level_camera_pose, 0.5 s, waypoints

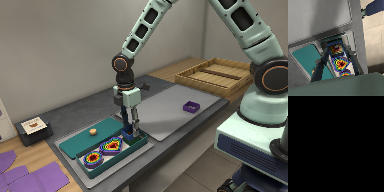R -80 465 646, 1 100 0, 65 -1 -76, 55. Base. Camera 535, -2 44 90, 100 6 0
R480616411501600500565499424055 B500500500

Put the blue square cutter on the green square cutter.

R480623411501600500566499425045
